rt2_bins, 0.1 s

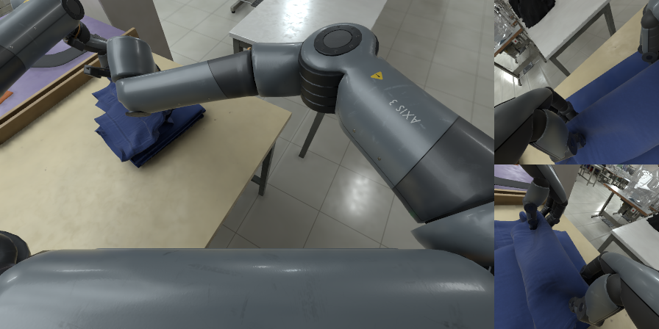R 549 254 112, -10 17 -98, 99 -8 -12, 4, tips 16 42 121, 25 62 124, 6 61 124, -14 58 121. L 662 394 111, -17 12 -98, -79 58 20, 4, tips 17 -40 122, 25 -61 125, 6 -61 125, -13 -56 121. Base. Head 0 62. Camera 115 0 563, 47 0 -88, 0 -100 0

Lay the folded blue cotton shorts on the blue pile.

0 131 126 125 127 128 128 255 128 128 128 128 128 128 128 127 127 128 128 128 131 126 125 126 127 128 255 128 128 128 128 128 128 128 128 128 128 128 128 128 128 128 128 128
